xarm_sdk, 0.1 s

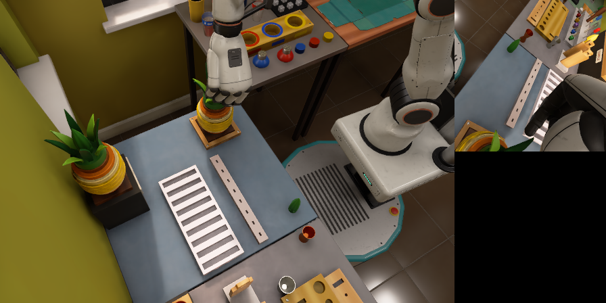R 549 -216 256, 15 -32 -94, 6 95 -31, 22, tips 22 34 176, 22 94 178, 9 62 98, -15 58 88, -31 56 79. Base. Camera 793 313 982, -22 -43 -88, -92 39 4
arm.set_servo_cartesian([549.2, -215.5, 256.2, -161.7, 9.4, 179.6])
arm.set_gripper_position(139)
arm.move_thumb(21.7, 34.2, 176.3)
arm.move_index(22.0, 93.6, 177.9)
arm.move_middle(9.4, 62.0, 97.7)
arm.move_ring(-14.5, 58.1, 87.9)
arm.move_little(-31.0, 56.3, 79.1)
base.move(0.0, 0.0, 0.0)

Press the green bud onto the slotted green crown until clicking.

arm.set_servo_cartesian([547.3, -206.0, 276.4, -161.7, 9.3, 179.5])
arm.set_gripper_position(154)
arm.move_thumb(21.7, 33.2, 177.1)
arm.move_index(21.4, 98.1, 178.5)
arm.move_middle(9.4, 60.4, 102.7)
arm.move_ring(-14.6, 58.8, 91.5)
arm.move_little(-30.3, 56.2, 80.6)
